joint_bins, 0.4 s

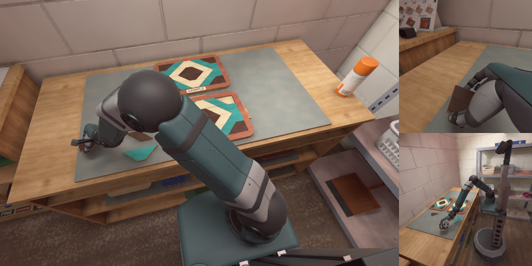R joints -50 41 106 -19 56, 459 525 67, -10 65 -75, 99 14 -1, 34, tips 17 14 124, 15 81 125, 6 45 62. Torso joints 620. Base. Head -13 57. Camera 8 158 712, 53 -12 -84, -22 -98 0

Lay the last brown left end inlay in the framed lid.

147 97 149 146 113 49 128 128 128 128 128 128 128 128 128 128 128 128 128 128 128
